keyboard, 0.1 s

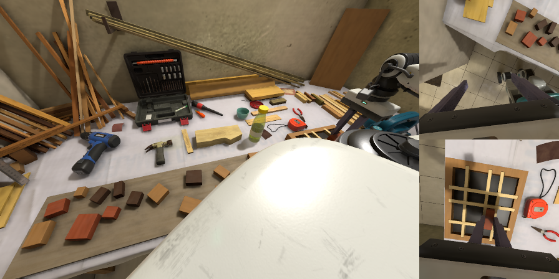R 521 388 408, 0 100 0, -26 0 97, 24. L -415 239 -144, 0 100 1, 68 0 73, 128. Base. Camera 465, 0 71 70, 100 0 0

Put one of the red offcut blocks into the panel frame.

R> f2 x24
